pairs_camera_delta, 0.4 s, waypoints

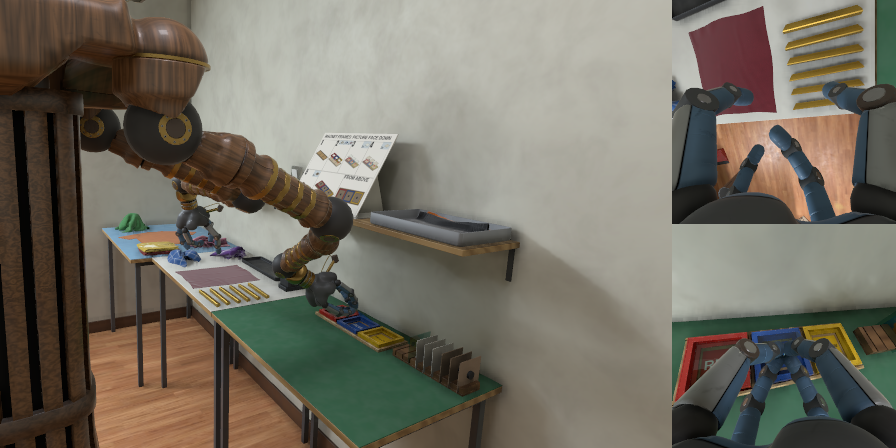R 53 284 1552, 77 54 35, -8 62 -78, 4, tips 0 -11 178, 12 0 178, -1 12 177, -12 1 178. L -538 92 1803, 7 87 48, 94 11 -33, 123, tips 0 83 179, 70 0 179, 0 -60 179, 13 0 156. Base. Camera 627, 5 -98 -17

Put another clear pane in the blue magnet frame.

R: position x=+2 y=+2 z=+0 rotation rx=+0.1 ry=-0.2 rz=+1.1 grip=-4 thumb thumb_x=-1 thumb_y=+11 thumb_z=-6 index index_x=-14 index_y=+3 index_z=-9 middle middle_x=+3 middle_y=-15 middle_z=-9 ring ring_x=+15 ring_y=-5 ring_z=-8 | L: position x=+0 y=+0 z=+0 grip=+1 thumb thumb_x=+0 thumb_y=+0 thumb_z=+0 index index_x=+0 index_y=+0 index_z=+0 middle middle_x=+0 middle_y=+0 middle_z=+0 ring ring_x=+0 ring_y=+0 ring_z=+0 | base forward=+0 left=+0 turn_left=+0.0
